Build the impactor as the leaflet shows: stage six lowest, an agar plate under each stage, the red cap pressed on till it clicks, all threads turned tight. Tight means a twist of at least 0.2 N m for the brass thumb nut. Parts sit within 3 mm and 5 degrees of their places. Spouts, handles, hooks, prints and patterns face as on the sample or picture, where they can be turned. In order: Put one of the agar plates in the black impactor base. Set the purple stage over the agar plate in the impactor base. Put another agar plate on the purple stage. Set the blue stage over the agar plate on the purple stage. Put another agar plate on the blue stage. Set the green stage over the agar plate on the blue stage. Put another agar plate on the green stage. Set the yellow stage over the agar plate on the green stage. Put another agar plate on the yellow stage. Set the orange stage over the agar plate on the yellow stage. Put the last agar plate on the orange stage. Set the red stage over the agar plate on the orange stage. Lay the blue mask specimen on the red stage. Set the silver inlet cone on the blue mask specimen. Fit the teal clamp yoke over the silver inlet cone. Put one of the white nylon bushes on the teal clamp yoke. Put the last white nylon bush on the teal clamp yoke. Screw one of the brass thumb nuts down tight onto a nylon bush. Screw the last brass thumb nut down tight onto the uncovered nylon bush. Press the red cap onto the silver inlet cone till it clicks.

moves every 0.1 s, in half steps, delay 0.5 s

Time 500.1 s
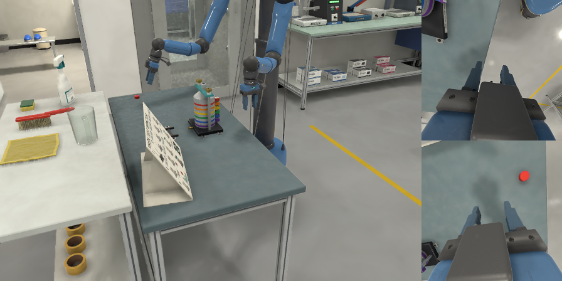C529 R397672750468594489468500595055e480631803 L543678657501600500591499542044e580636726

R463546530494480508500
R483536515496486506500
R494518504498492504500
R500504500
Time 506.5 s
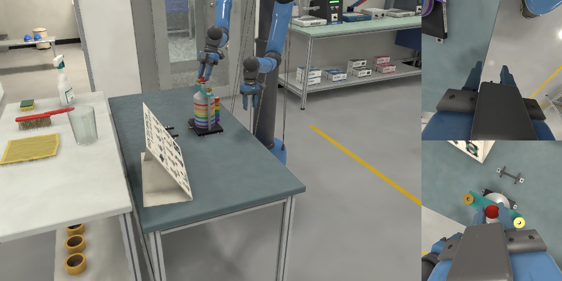C529 R484639660472588461419500559031e509608759 L543678657501600500591499542044e580636726

R498522506
R498524504
R500522502
R502522500
R500524500
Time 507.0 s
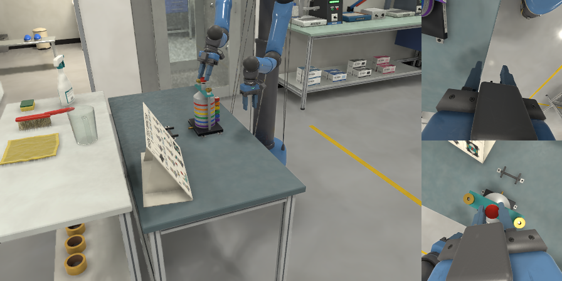C529 R484639660472588461419500559031e509608759 L543678657501600500591499542044e580636726

R500520500
R500528502502500500500
R500538502
R500546502
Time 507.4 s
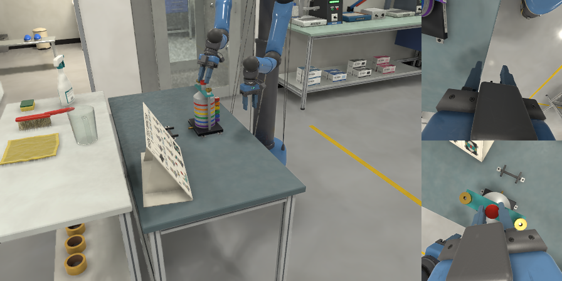C529 R484644660472588461419501559031e509610761 L543678657501600500591499542044e580636726

R500548502
hold
hold
R500534502
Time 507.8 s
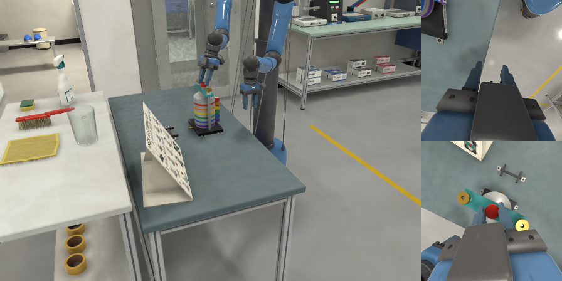C529 R484645660471587461419500559031e510610761 L543678658500600500591500542044e580635726

R500520502
R500508502
R500496502
R500494502
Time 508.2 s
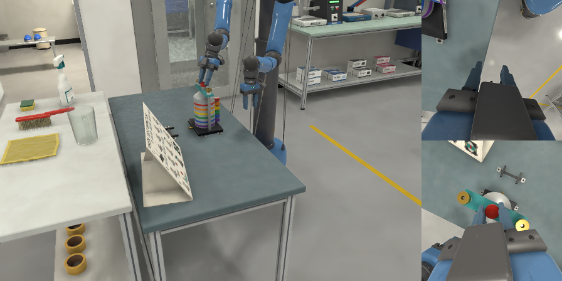C529 R484645660471586459419500559031e510610761 L543678658500600500591500542044e580635726

hold
hold
R502494502502500500516
hold
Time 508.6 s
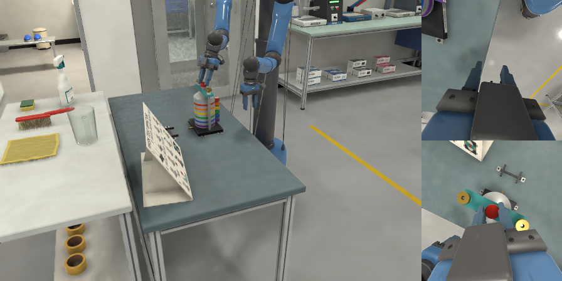C529 R484645660471587460419500559031e510611761 L543678657501600500591499542044e580636726

hold
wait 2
R500502502
hold
hold
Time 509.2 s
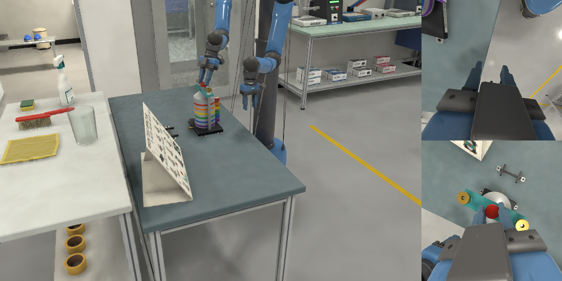C529 R484645660471588461419500559031e510611761 L543678657501600500591499542044e580636726

hold
hold
hold
hold
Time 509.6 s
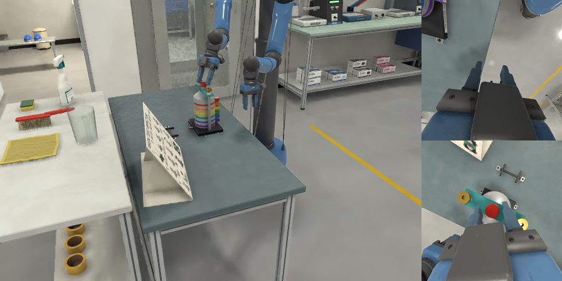C529 R484645660472588462419500559047e510610761 L543678657501600500591499542044e580636726

hold
R500500502
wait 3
R508476508
R519456519
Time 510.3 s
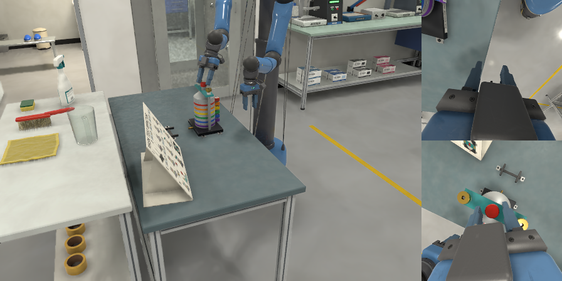C529 R484645660472588462419500559047e510610761 L543678657501600500591499542044e580636726

R538456542
R555464565
R562468571
R557474567
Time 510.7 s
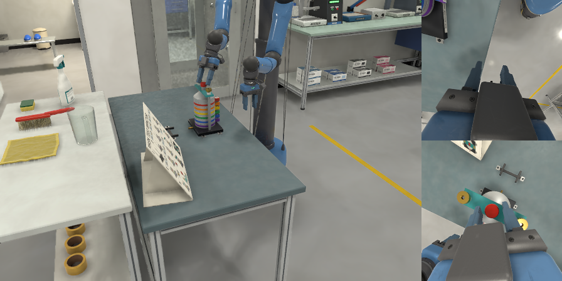C529 R484643661472588462419500559047e510610761 L543678657501600500591499542044e580636726

R545482552
R532488532
R515494515
hold
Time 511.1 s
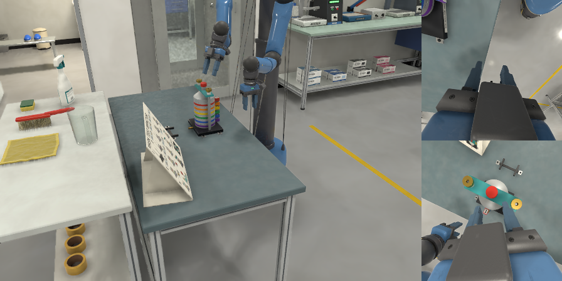C529 R493635671472588461419500559047e513616765 L543678657501600500591499542044e580636726

hold
hold
hold
hold
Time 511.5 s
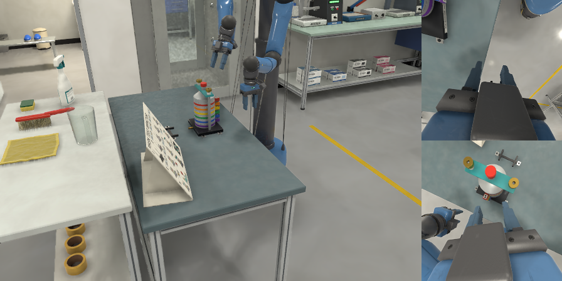C529 R502631681472588461419500559047e518622772 L543678657501600500591499542044e580636726

hold
hold
hold
hold
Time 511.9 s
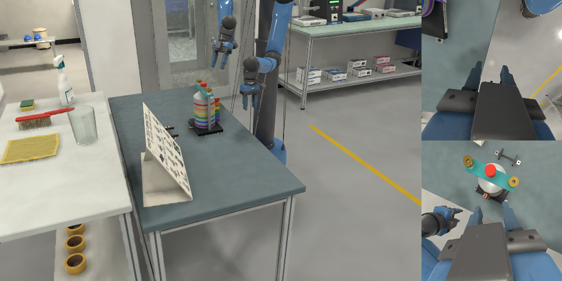C529 R502631681472588462419500559047e518622771 L543678657501600500591499542044e580636726

hold
hold
hold
hold
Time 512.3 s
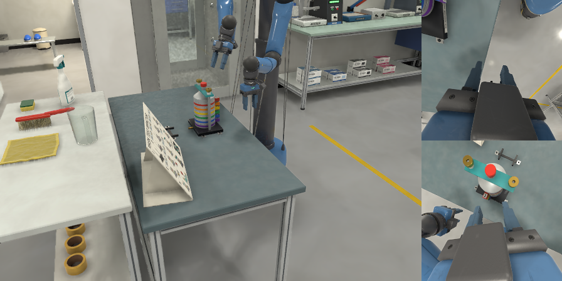C529 R502631681472588462419500559047e518622771 L543678657501600500591499542044e580636726

done
